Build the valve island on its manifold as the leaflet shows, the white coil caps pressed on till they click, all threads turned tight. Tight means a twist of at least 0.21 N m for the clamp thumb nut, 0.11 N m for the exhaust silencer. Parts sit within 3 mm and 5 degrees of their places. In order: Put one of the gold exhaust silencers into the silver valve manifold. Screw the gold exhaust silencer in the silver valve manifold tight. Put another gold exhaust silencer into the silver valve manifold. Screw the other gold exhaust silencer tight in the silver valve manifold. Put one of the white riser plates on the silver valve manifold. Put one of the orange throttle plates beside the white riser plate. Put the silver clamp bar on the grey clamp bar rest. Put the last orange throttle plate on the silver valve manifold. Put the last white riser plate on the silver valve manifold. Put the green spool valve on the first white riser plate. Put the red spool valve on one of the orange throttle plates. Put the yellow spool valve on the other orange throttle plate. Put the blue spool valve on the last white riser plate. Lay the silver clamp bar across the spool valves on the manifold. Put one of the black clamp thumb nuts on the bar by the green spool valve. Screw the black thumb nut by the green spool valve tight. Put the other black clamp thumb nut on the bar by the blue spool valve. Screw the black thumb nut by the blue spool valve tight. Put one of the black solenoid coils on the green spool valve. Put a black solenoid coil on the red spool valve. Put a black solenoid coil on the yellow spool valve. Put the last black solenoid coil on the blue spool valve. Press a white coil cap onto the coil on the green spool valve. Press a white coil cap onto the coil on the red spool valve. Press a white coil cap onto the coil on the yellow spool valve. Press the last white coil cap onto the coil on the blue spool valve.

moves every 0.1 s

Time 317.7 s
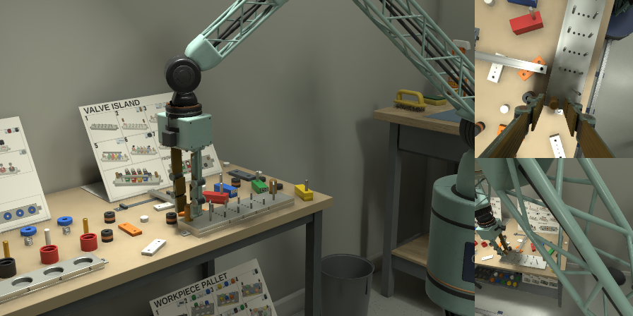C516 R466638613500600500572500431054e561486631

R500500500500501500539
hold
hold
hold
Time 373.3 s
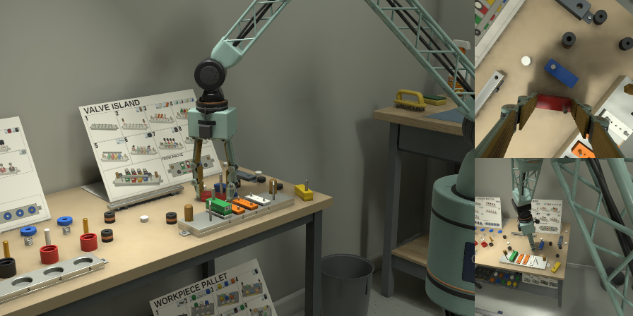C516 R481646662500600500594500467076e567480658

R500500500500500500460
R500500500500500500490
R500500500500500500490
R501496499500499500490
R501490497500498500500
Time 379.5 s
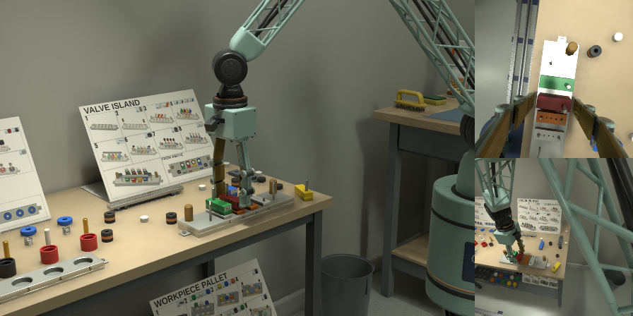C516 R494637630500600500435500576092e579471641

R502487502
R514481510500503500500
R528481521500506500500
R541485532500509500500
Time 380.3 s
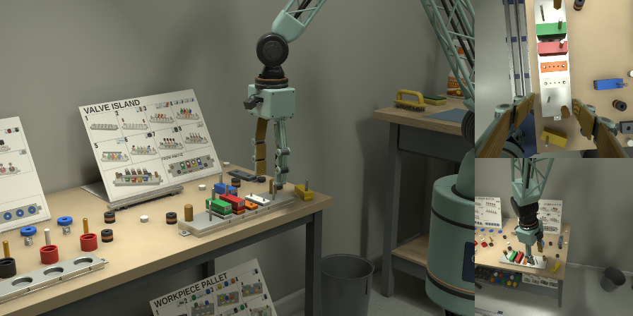C516 R520629651498600499452500588092e601457652

R551500540501512498500
R550500539502511498500
R547501536502511497500
R535505525502508497500
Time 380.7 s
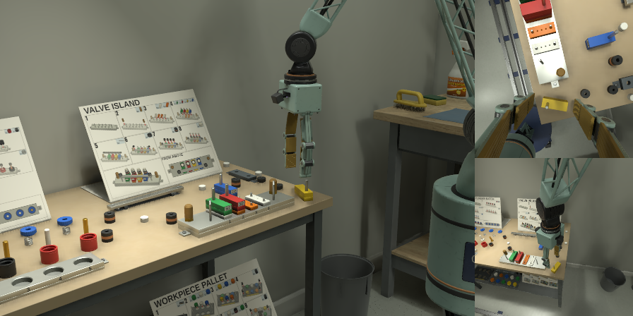C516 R543629668498600499469501595092e614451659

R517509513
R505509503
R500505501
hold
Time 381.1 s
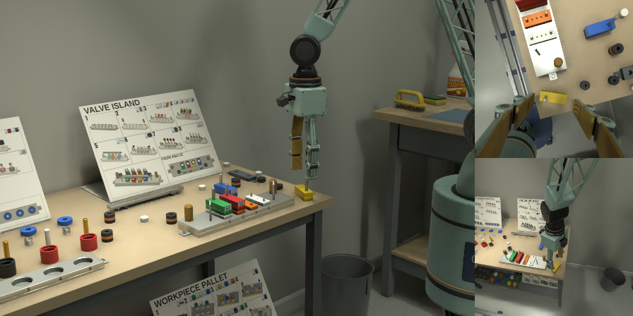C516 R546632670500600500470500595092e614451661

hold
R501504499
R502508499500501500500
R501515500
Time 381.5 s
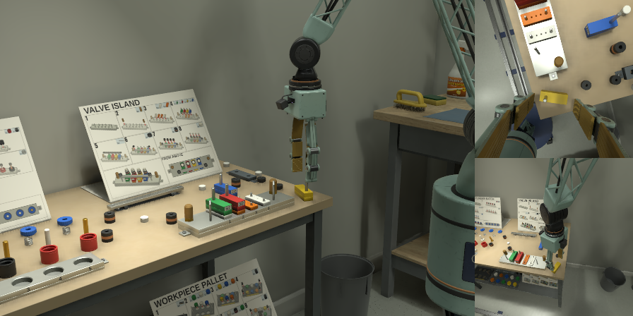C516 R546633670500600500471500596092e612452661

R501521500
R500525500
R500523500
R500517500
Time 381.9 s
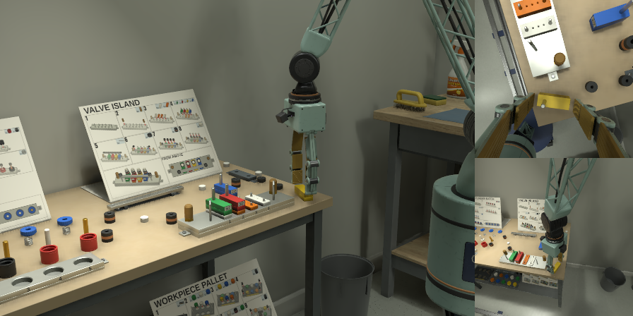C516 R546643670500600500471500596092e604456662

R500511500
hold
hold
hold
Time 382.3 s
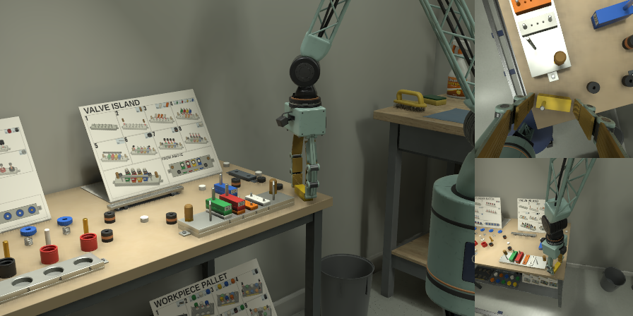C516 R546645670500600500471500596092e601457662

R500500500
R500501500500500500460
R500500500500500500460
R500500500500500500460
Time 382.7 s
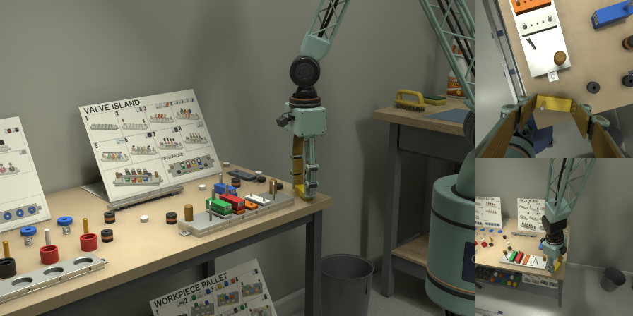C516 R546646670500600500471500596075e601457662

R500500500500500500460
R500500500500500500490
R500500500500500500490
R500499500500500500490
R500492500
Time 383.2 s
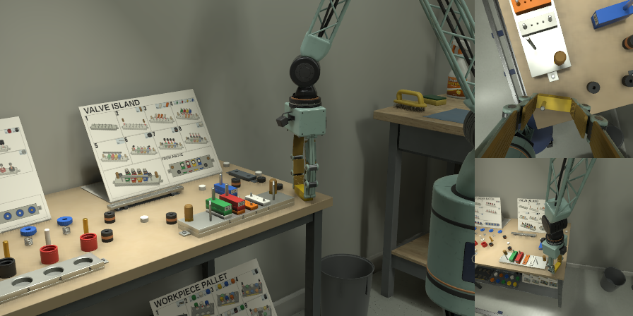C516 R546645670500600500471500596075e601457662

R500481500
R500465499
R497453498500501500500
R492455493500507499500
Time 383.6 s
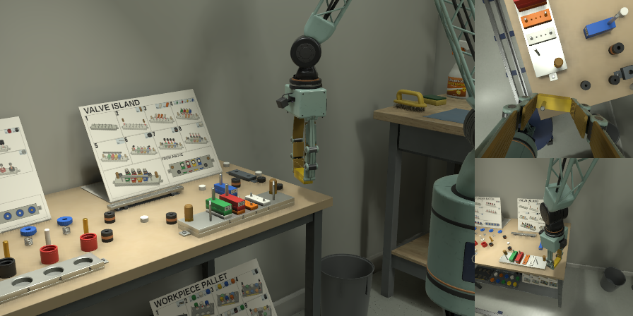C516 R545630669499600500472500596075e613451661

R485466489500516499500
R483481488500527499500
R485490489500535500500
R483497488499537501500
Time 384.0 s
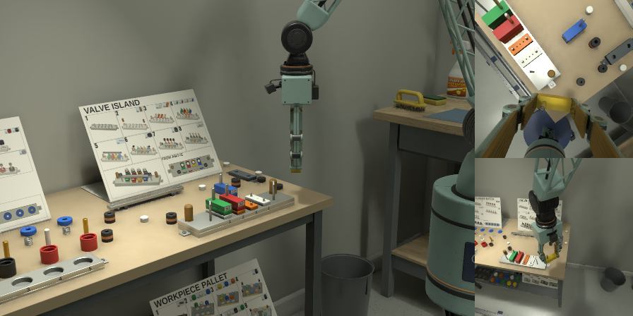C516 R539622664500600501514499599075e618450657

R481499486499537501500
R479500485499537500500
R479500485499537500500
R479500485499537501500
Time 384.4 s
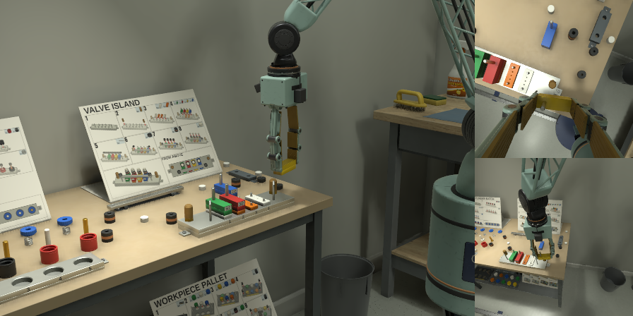C516 R530622658501600501564499577075e612452655

R479500484500537502500
R479501484500537501500
R478500484499538501500
R478499484499539501500
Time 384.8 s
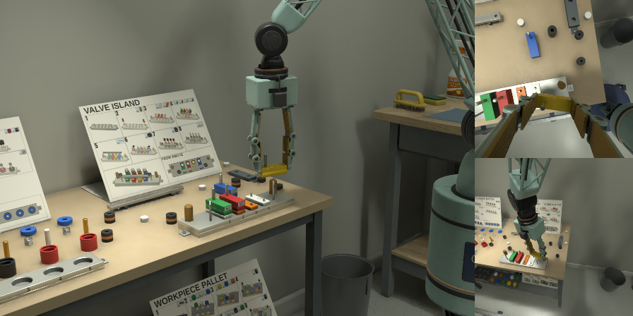C516 R521622651501600501595499531075e605455652

R478499484500539501500
R478500484500539501500
R479500484500539502500
R480501485499539502500
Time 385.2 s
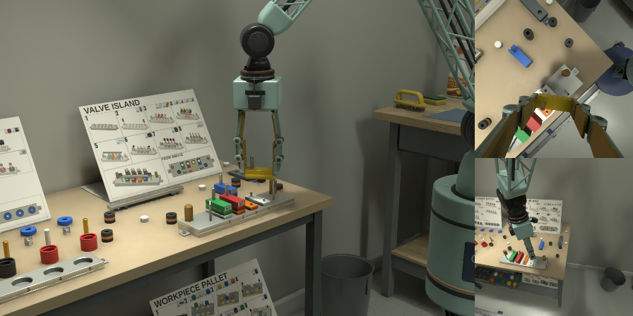C516 R512622645501600501596499473075e599458649

R482501486499539502500
R485503489499538501500
R487505490499536501500
R487513491500525501500
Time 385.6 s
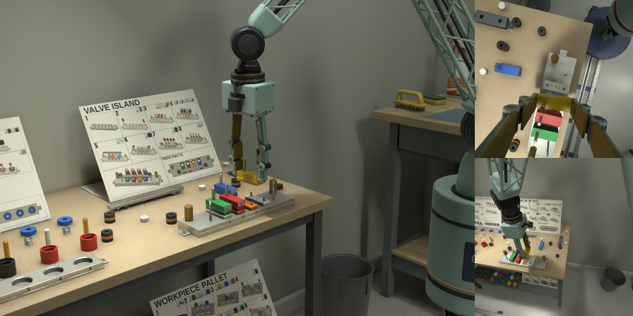C516 R506624640501600500569500427075e594461647

R487524491
R490526493
R496518497
R500507499
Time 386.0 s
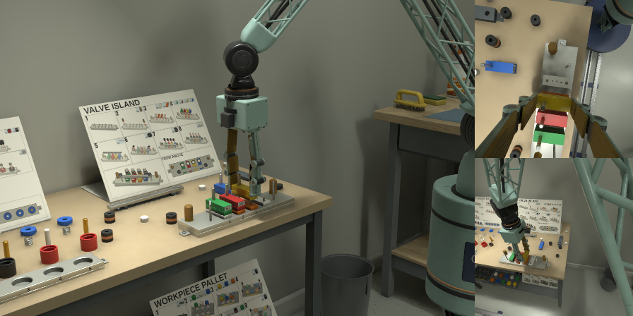C516 R502633637501600501566500425075e586466644

R501502500499500501500
hold
hold
hold
hold
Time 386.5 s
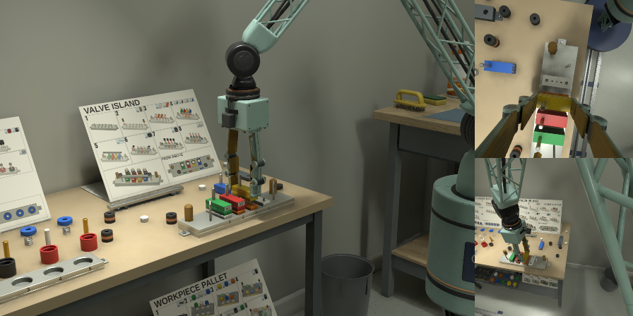C516 R503633637500600500566500425075e586465645

R500501500
R500502500
R500504500
R501505499
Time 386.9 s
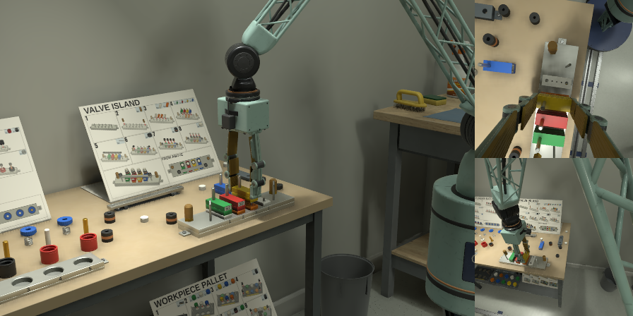C516 R503634637500600500566500425075e585466645

R501505500
R500505500
R500505500
R500505500
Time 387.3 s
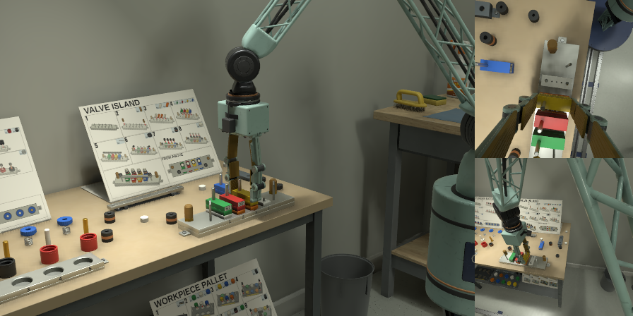C516 R503637637500600500566500425075e584467645

hold
R500501500
hold
hold
R500500500500500501517
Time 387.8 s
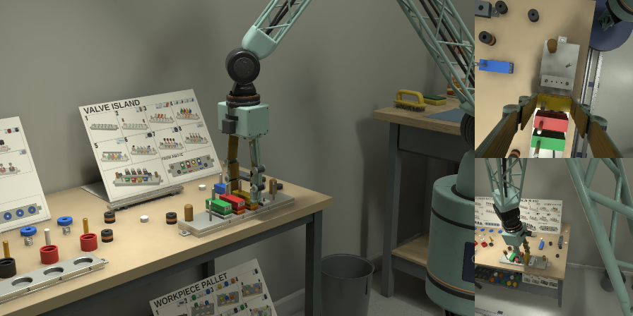C516 R503637637500600500566500425075e583467644

hold
hold
hold
hold
